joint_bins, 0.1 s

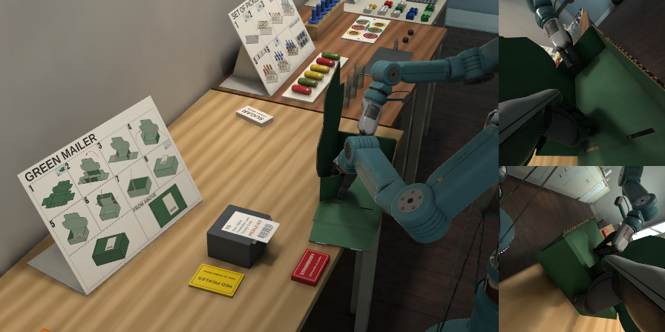R joints 42 28 -50 92 64 -65 -62, 478 -82 885, 32 -2 -95, -12 99 -6, 7, tips 15 38 123, 21 58 125, 4 62 124. L joints 43 40 -62 103 46 -51 -9, 465 122 869, 16 9 -98, -49 87 0, 0, tips 19 -38 125, 21 -50 124, 5 -48 123. Torso joints 372. Base. Camera 69 1526 1912, 35 -76 -55, -91 -42 0

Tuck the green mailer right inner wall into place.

120 132 131 135 127 140 123 0 128 128 128 128 128 128 128 129 128 128 128 128 128 128 128 128 0 128 128 128 128 128 128 128 128 128 128 128 128 128
